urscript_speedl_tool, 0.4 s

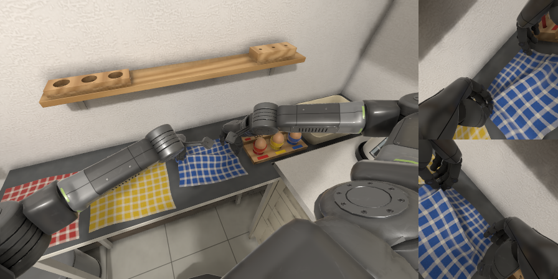R 78 517 462, 1 100 0, -58 0 82, 51, tips 13 14 123, 24 80 128, 2 80 127, -13 79 122, -28 77 110. L -96 514 401, 0 100 0, 7 0 -100, 0, tips 17 -52 119, 21 -65 125, 4 -58 125, -13 -58 122, -27 -60 109. Base. Head -34 46. Camera 574, 0 72 69, 100 0 0

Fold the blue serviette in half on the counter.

speedl(in_tool([0.018, -0.016, 0.011, -0.01, 0.01, -0.09]), a=5) # right
rq_move(117) # right
set_thumb([0.003, 0.003, 0.001]) # right
set_index([-0.003, -0.003, -0.002]) # right
set_middle([0.000, 0.000, 0.000]) # right
set_ring([0.000, 0.000, 0.000]) # right
set_little([0.003, 0.007, -0.001]) # right
speedl(in_tool([0.000, 0.000, 0.000, 0.00, 0.00, 0.00]), a=5) # left
rq_move(255) # left
set_thumb([0.000, 0.000, 0.000]) # left
set_index([0.000, 0.000, 0.000]) # left
set_middle([0.000, 0.000, 0.000]) # left
set_ring([0.000, 0.000, 0.000]) # left
set_little([0.000, 0.000, 0.000]) # left
set_base([0.000, 0.000, 0.000])
set_head([0.00, 0.00])
